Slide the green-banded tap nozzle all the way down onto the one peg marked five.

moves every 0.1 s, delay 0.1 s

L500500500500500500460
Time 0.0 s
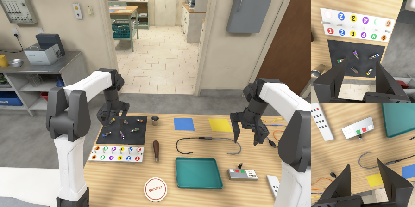C538 R593636356498600499402498517075 L449638380502600500401502516075

L501501499498496499460
L503501497494489498470
L506502498492481496500
L509504501490475495500
L512506504488470494500
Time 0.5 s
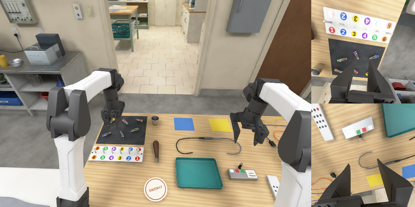C538 R593636356498600499402498517075 L450637380503600498400503509034

L514506506488468494500
L515506507488467493500
L516504507488467493500
L516504508488468493500
L516504509488468494500
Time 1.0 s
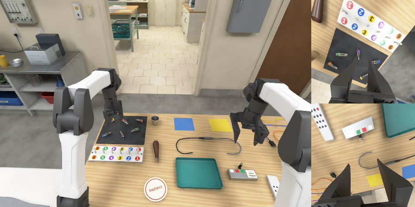C538 R593636356498600499402498517075 L453639383511599491403508475034

L516504510489468494500
L516504510489468494500
L516505516492468493500
L516507525496469492500
L516511527496469492500
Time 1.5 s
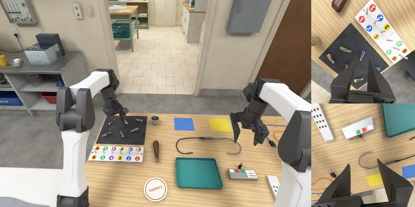C538 R593636356498600499402498517075 L457640387520597487417510445034

L515515525495469493500
L514509522495469492500
L514499520496469491500
L513495517496469491500
L513494516496469491500
